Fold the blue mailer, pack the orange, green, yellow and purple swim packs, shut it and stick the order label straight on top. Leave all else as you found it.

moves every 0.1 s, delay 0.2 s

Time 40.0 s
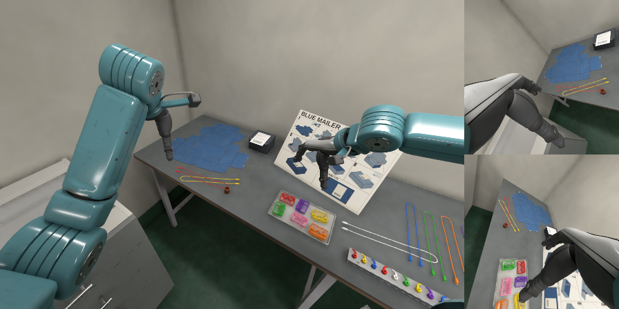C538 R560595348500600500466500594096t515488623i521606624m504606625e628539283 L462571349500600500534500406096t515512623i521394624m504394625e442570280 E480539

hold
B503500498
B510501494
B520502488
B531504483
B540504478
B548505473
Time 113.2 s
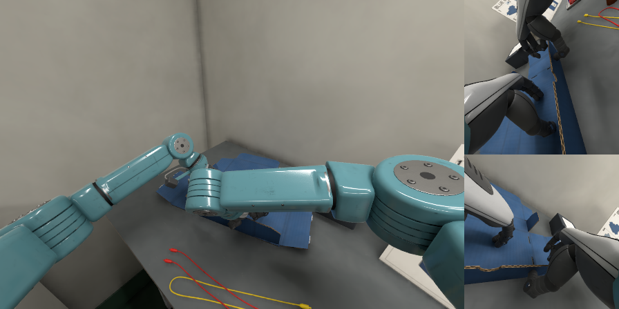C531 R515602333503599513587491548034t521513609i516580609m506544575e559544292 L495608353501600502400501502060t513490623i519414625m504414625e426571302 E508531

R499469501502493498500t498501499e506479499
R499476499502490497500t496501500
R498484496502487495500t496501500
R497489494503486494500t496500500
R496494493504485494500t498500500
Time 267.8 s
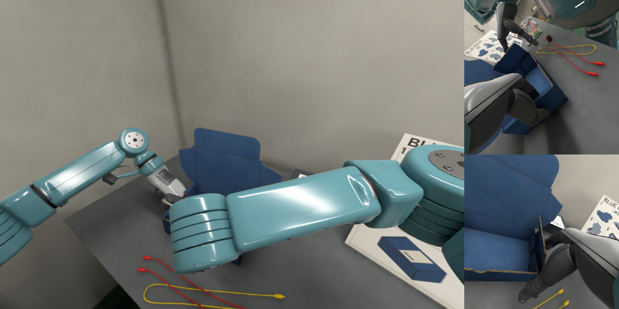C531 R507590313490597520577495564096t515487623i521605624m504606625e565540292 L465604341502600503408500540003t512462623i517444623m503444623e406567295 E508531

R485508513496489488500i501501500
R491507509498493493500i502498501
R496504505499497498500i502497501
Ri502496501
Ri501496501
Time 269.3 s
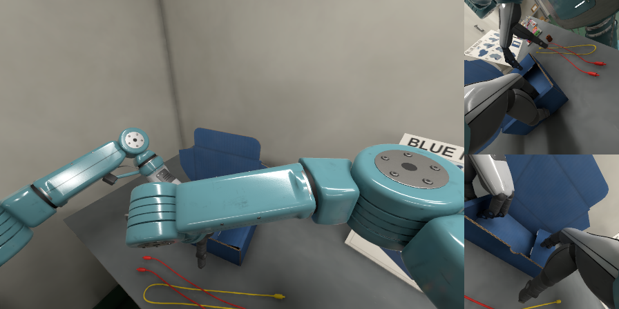C531 R496596314511599499556494583096t515487623i522602625m505610624e549539291 L465604341502600503408501540003t512462623i517444623m503444623e406567295 E508531

R505518497489500498500m499494502
R507517498491501498500m499495501
R507514499494501497500m498497501
R507513499496501497500
R508514498496501498500m497500501
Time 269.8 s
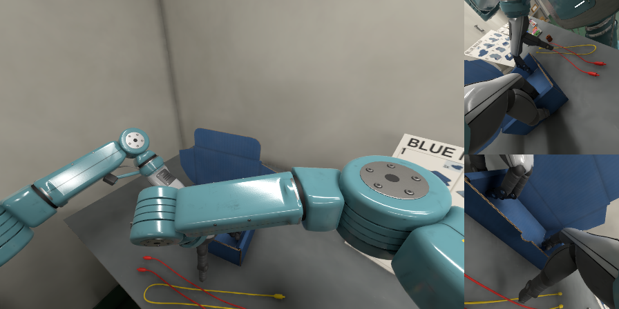C531 R497603312516598485555504583096t515487623i521605624m507603626e547543290 L465605341502600503408501540003t512462623i517444623m503444623e406567295 E508531

R508514498m496501501e505513502
hold
Rm493502501
R508508500497504500500m492502501
Rm491503501
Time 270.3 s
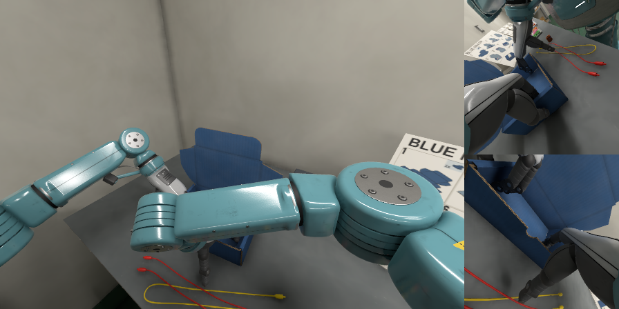C531 R498605311519597484553503585096t515487623i522606624m510603625e547545290 L465604341502600502408501540003t512462623i517444623m503443623e406567295 E508531

Rm490503501
R508507500497503500500t500503501i499497501m491498501 L498519500
R510506500498498500500t500505501i499495501m493495500
R513504500499492501500m494495500
R513501500498488501500t500505500i500494500m494495500e523502503
R512498500497486501500t500506501i500495500m494494501e524506503
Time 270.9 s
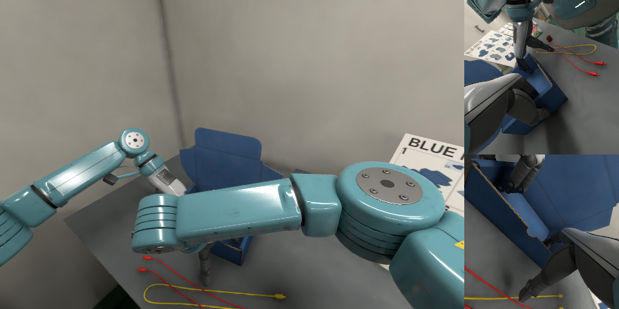C531 R499605311520597485550503587096t515490624i522603625m510602625e548545291 L465604341502600503408501540003t512462623i517444623m503443623e406567295 E508531

R510496501496486501500t500507500i500495500m495494500
R509496502496486501500t500506500i499495500
R509495502496485501500t500505500i500495500m496495500 L498520500
R510496502496484501500t500506500i500495500m497494501
R509497503496484502500t500506500i500495500
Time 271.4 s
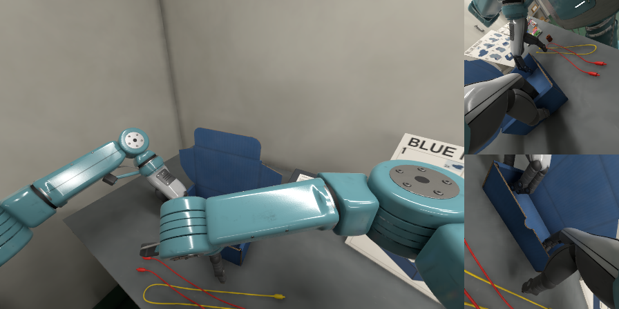C531 R502604311521597488523507597081t515499624i521595625m507595625e559545292 L465604341502600502408501540003t512462623i517444623m503443623e406567295 E508531

R509499503496484502500t500505500i500495500m498495500
R508500504497484502500t500505500i500495500m498495500
R508501504497484501500t500505500i500495500m499495500
R508501504496484501500t500505500i500495500m499495500
R507501505496484502500t500504500i500495500m499495500
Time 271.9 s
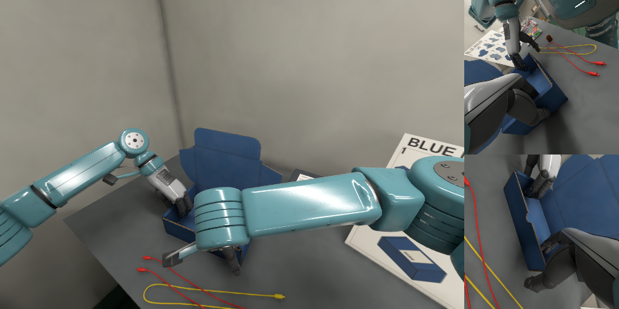C531 R506602312522597489492513599067t515507624i521587625m505590625e571544292 L465605341502600503408501540003t512462623i517444623m503443623e406567295 E508531

R507502505497484503500t500504500i500495500m499499500e524499495
R507502505498484504500t500504500i500495500m499501500
R506501505498484505500t500504500i500495500
R505502505497484505500t500504500i500495500
R505502505498484505500t500504500i500495500
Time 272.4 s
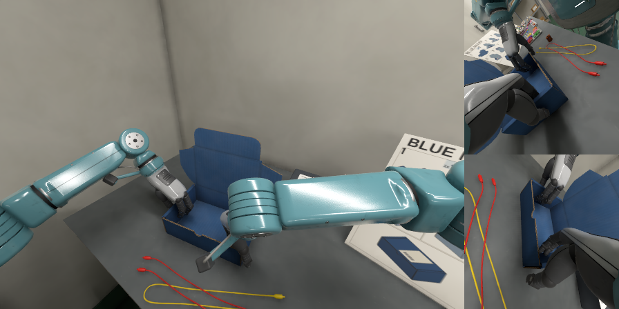C531 R509602313521597491462516591055t515513624i521579625m505586625e581544290 L465605341502600503408501540003t512462623i517444623m503443623e406567295 E508531

R504502505498484505500t500504500i500495500
R503502505498484504500t500503500i500501500
R503502506498483504500t500503500i500501500
R503503506498483504500t500503500
R502503506499483504500t500503500
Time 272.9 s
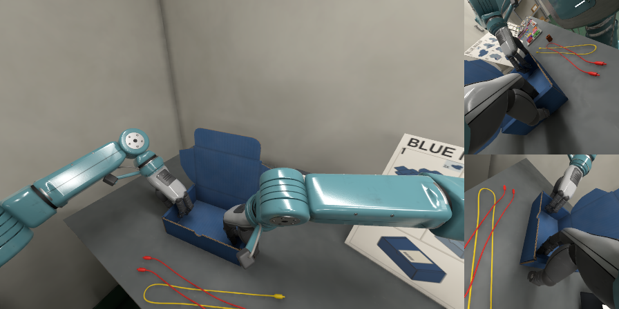C531 R510602315515599494435514575047t515519624i521574626m504587625e591547286 L465605341502600503408501540003t512462623i517444623m503443623e406567295 E508531

R501503505499483504500t500503500
R501502505499485504500t500503500e507503497
R501503504500490504500t500503500
R500503503501496503500t499503500
R499503503501499503500t499503500
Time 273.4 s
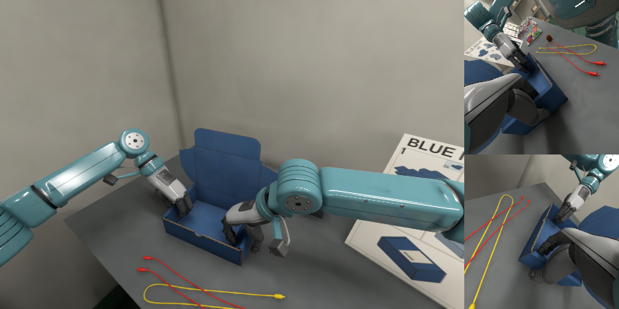C531 R511602317509600496415510552044t516523624i521576625m504587625e596549284 L465605341502600503408501540003t512462623i517444623m503443623e406567295 E508531

R499502503501500503500t500503500
R499502502501500503500t500503500
R501502501501501502500t500503500
R501502502501501502500t500503500
R501502503501500503500t500503500
